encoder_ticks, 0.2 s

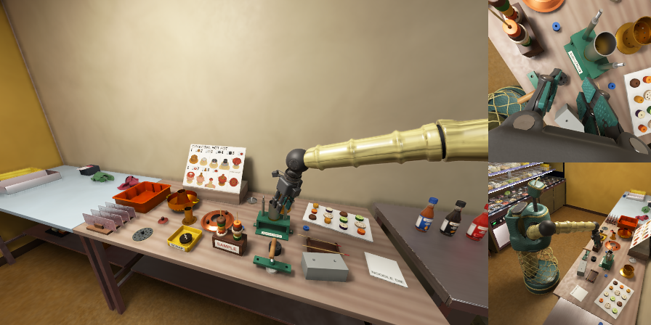R joints 143 42 39 111 -65 -56 26, 736 -220 1049, 26 11 -96, 40 -92 0, 39. Torso joints 560. Base. Camera 144 -9 1451, 94 -8 -32, -8 -100 0
3677,2527,2492,3311,1307,1416,2339,39,560,0,0,2048

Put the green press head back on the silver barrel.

3718,2476,2441,3391,1260,1461,2593,39,561,0,0,2048
